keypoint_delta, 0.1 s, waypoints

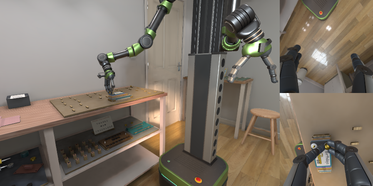R -223 209 1020, 0 100 0, -67 0 74, 5, tips 0 -12 145, 12 10 146, -12 10 146. L 441 82 557, 0 100 0, 97 0 -25, 126, tips 0 75 145, 12 -74 147, -12 -74 147. Base. Camera 295, -1 22 98, 100 3 0

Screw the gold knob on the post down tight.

R500500500484500498512500501t500507497i500495498m500494498 L500500500501500501500501497 B500500500
